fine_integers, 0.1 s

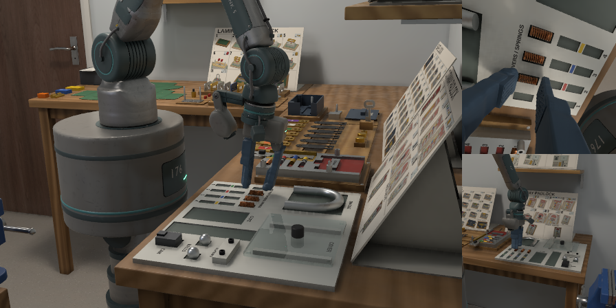R 424 -195 36, -15 0 -99, -99 -1 15, 31. Base. Camera 748 -1232 423, -32 90 -29, 95 32 -3
42423,-19542,3624,21522,-21392,-1624,3130,0,0,0

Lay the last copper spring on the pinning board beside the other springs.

42377,-19366,5259,21520,-21389,-1657,1229,9,3,0
